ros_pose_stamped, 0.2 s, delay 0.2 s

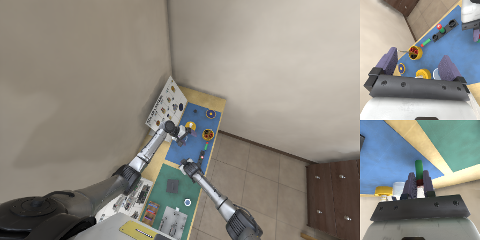R 323 34 56, 21 37 -91, -87 50 0, 17. L 460 51 209, 7 -80 -59, -56 46 -69, 94. Base. Camera 216 21 1013, 39 15 -91, 35 -94 0
right_pose: {position: {x: 0.3228, y: 0.0343, z: 0.0564}, orientation: {x: -0.488, y: 0.845, z: 0.110, w: 0.188}}
right_gripper: {position: 0.0169}
left_pose: {position: {x: 0.4604, y: 0.0512, z: 0.2091}, orientation: {x: 0.275, y: -0.849, z: 0.440, w: 0.101}}
left_gripper: {position: 0.0940}
base: {forward: 0.0000, left: 0.0000, turn_left: 0.000}

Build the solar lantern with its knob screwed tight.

right_pose: {position: {x: 0.3227, y: 0.0340, z: 0.0829}, orientation: {x: -0.488, y: 0.845, z: 0.110, w: 0.188}}
right_gripper: {position: 0.0000}
